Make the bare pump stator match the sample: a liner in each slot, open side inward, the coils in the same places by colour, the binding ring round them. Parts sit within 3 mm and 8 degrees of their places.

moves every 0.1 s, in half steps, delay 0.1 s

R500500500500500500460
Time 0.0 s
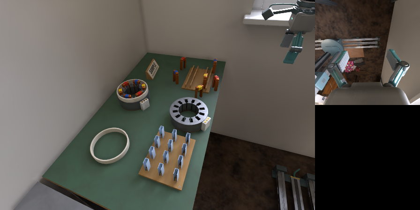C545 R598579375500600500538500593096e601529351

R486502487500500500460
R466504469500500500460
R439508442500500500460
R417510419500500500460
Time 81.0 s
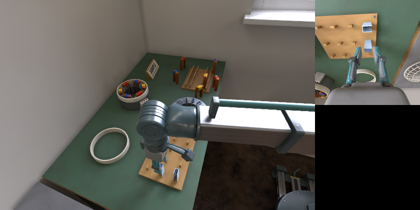C545 R490636313500600500462500407032e515579310

hold
R500502500
hold
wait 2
R500500500500500500483
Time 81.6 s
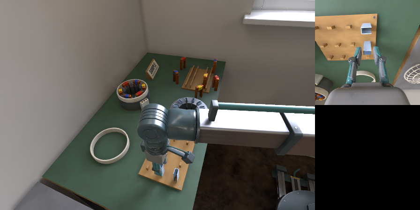C545 R490638313500600500463500407032e515582310

hold
hold
hold
R500496500
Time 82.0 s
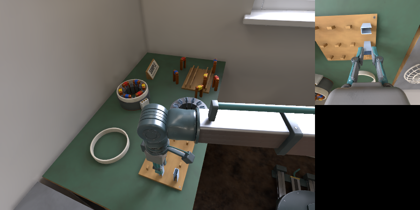C545 R490638313500600500463500407020e515582310

R499476502
R504452506500506500500
R518428524500526500500
R534420545500550500500
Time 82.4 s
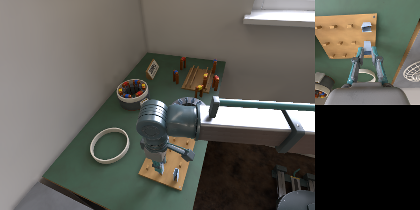C545 R491633313500600500461500408020e515579310

R546432561500572500500
R553452571500586500500
R555470572500594500500
R555480572501596498500
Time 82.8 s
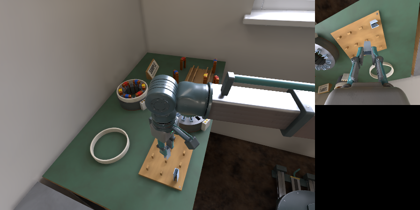C545 R498623323500600500429499430020e521569317

R555488572501598498500
R554492574501598498500
R556494575500598500500
R556496575500596500500
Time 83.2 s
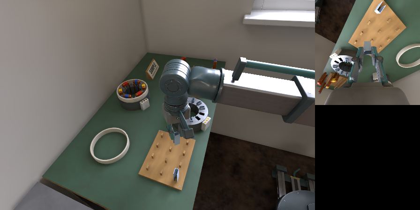C545 R507621335500600500403500477020e530567327

R556498575500596500500
R556500575501596498500
R556500575501598498500
R557500575501598498500
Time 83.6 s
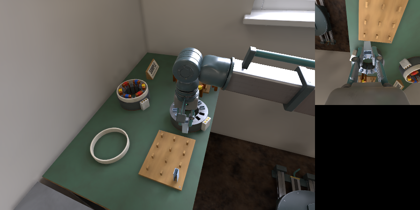C545 R516620347500600499405500530020e538567338

R560502579502596501500
R561506582502592501500
R558512578500572500500
R550516568500548500500
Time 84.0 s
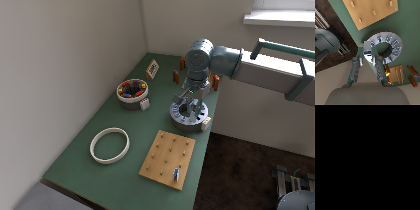C545 R525621359500600500433500574020e547567348

R534514545501526498500
hold
R506502507
hold
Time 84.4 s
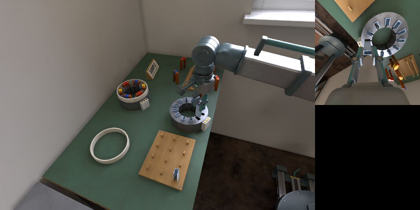C545 R531623366500600500446500584020e553569355

hold
R500512500
R500522500
R499526502
R499524502
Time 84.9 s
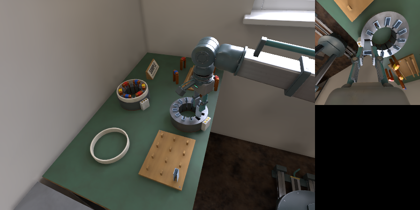C545 R531624367500600500446500584020e553570355

R500526500
R500530500
R500536500
R500544500
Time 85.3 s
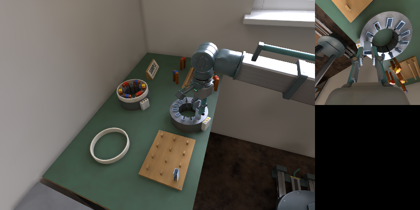C545 R531628367500600500446500584020e553574355

R500550500
R500550500
R500540500
R500528500
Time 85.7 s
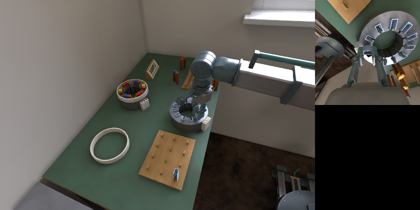C545 R531636367500600500446500584020e553580355

hold
hold
hold
R500502500500500500511
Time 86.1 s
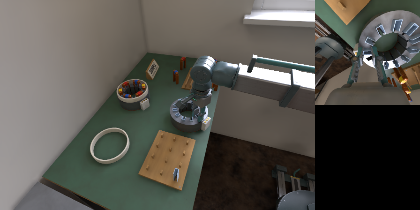C545 R531639367500600500446500584020e553583355

hold
hold
hold
hold
hold
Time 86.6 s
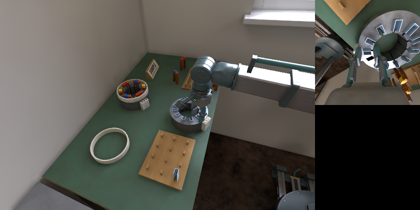C545 R531640367500600500446500584032e553583355

R498496499
R497480496
R494462489500502500500
R481452460500512500500
R468454427500526500500
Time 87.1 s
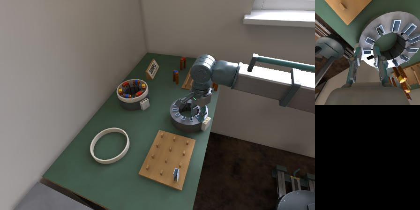C545 R530637366500600500446500584032e552581355

R453468397500544500500
R445482382500556500500
R441492375500564500500
R440498373499568502500
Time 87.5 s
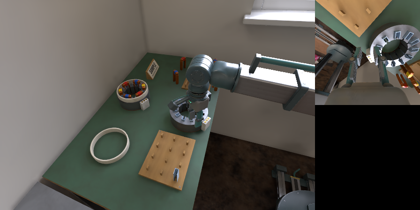C545 R524631352500600501464500593032e547576343

R441500371499570502500
R441500371499570502500
R441502371498570499500
R442506374498566499500
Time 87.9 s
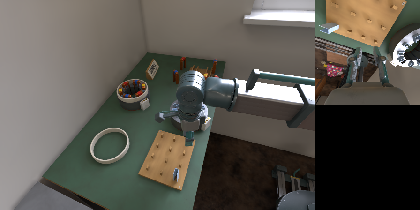C545 R514631332500600501501499600032e538576325

R447514382498554499500
R453524398499538502500
R466534431499522502500
R482538463
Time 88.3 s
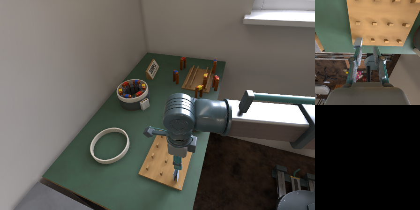C545 R505632312501600500533499595032e530577309

R493530486
hold
hold
hold
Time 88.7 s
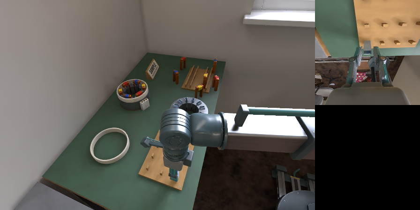C545 R503638308500600500537500593032e528582305

hold
R500500500500500500483
hold
hold
hold
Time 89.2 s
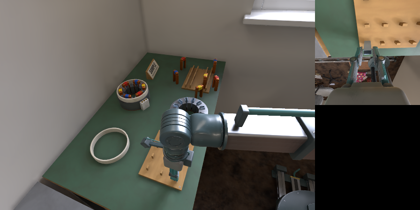C545 R503638308500600500537500593022e528582305

hold
hold
R500488500
R500468500
R507442514500510500500
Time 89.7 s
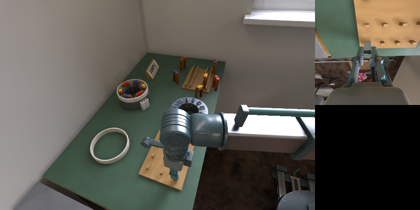C545 R503637308500600500537500593020e528582305

R520422538500526500500
R533422566500546500500
R545436587500566500500
R551456599500580500500
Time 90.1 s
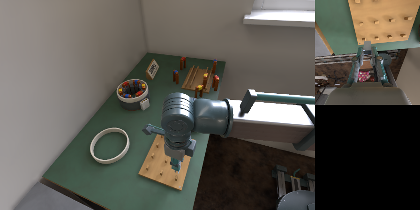C545 R505627312500600500547500588020e530572309

R555474605500586500500
R556484608500590500500
R555490609500590500500
R555494609501590498500
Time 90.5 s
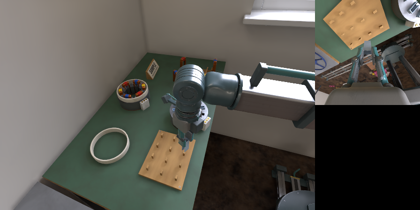C545 R514621329500600500581500558020e538568323

R556498608501590498500
R557500609501590498500
R557502609500592500500
R557502610500588500500
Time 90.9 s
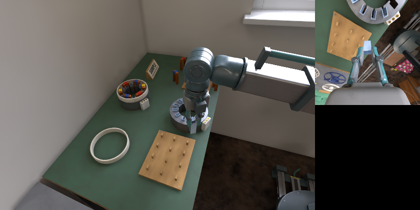C545 R523620346500600500599500511020e546567338

R558504613500584500500
R554508607503570499500
R548514591503548499500
R534516564503526499500
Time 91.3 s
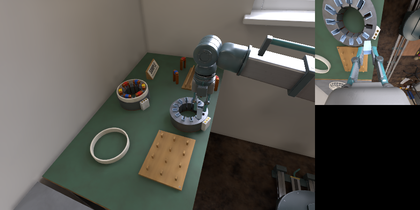C545 R532621364500600499594500465020e554568354

hold
R507504514500504500500
hold
hold
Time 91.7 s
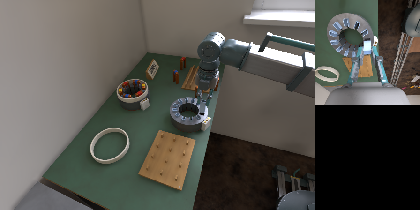C545 R536623372500600500589500454020e558569360

hold
R500510500
R500520500
R498526499
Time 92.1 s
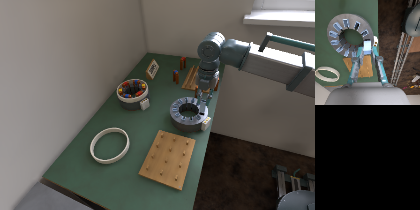C545 R536623373500600500589500454020e558569360

R498524499
R498526499
R500528500
R500536500
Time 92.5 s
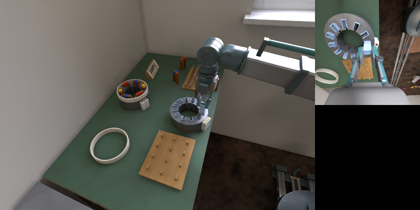C545 R536628372500600500589500454020e558573360

R500544500
R500550500
R500550500
R500540500
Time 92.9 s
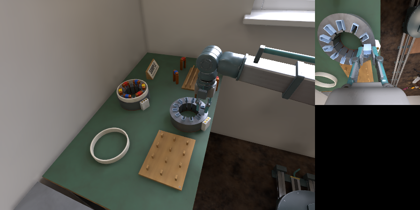C545 R536635372500600500589500454020e558578360

R500528500
hold
hold
hold
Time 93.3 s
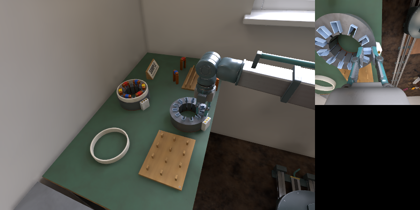C545 R536639372500600500589500454020e558583360

hold
R500500500500500500520
hold
hold
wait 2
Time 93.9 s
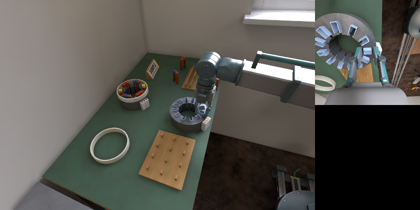C545 R536639372500600500589500454036e558583360

hold
R501490503
R501468507
R504452529500512500500
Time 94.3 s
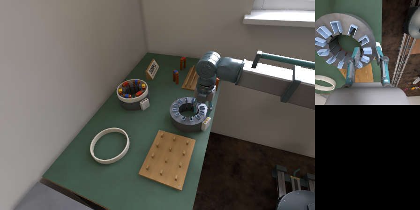C545 R536638373500600500589500454041e558583360

R507448565500532500500
R511458600500552500500
R512472625500568500500
R513484637500576500500
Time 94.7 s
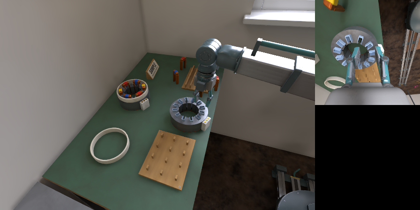C545 R537631383500600500579500439041e558577368

R514492641500580500500
R513500632500570500500
R511504609500550500500
R508506577503530499500
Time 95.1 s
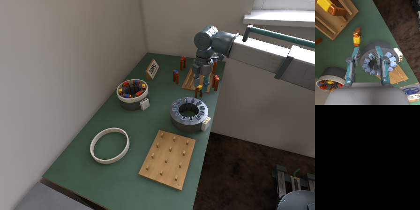C545 R539629405500600499547500412041e559575388

hold
R503502517
hold
R500500500500500500500
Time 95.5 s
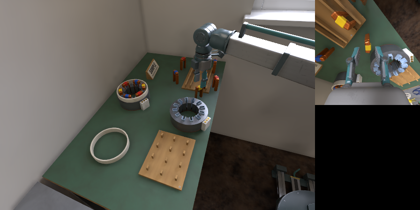C545 R540630412500600500539500408041e559575396

R500500500
R500502500
R500512500
R501524498
R499534497
R499534497
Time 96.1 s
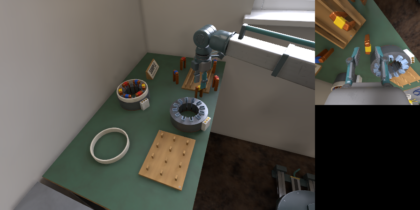C545 R540632412500600500539500408041e559577396

R498526499
R500514500
hold
hold
